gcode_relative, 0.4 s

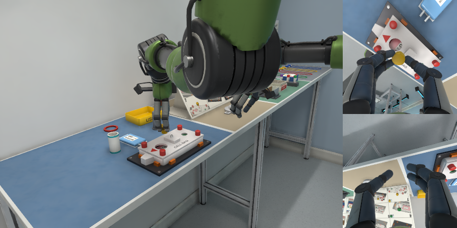R 365 -297 947, 35 -9 -93, 20 98 -2, 29, tips 0 -24 145, 12 22 146, -12 23 147. L 490 -33 952, -3 5 -100, 55 -83 -5, 18, tips 0 17 145, 12 -18 146, -12 -17 146. Base. Camera -16 476 1248, 64 -69 -34, -74 -67 -5

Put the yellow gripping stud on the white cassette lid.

T1 G91 G1 X-0.3 Y-1.6 Z0.1 A0.3 B-0.3 C-0.1 S29.1
T2 G91 G1 X0.3 Y-13.4 Z-12.7 A0.0 B0.0 C0.0 S2.6
T2 M100 (thumb) 0.0 -0.1 -0.2
T2 M100 (index) 0.0 1.2 -1.3
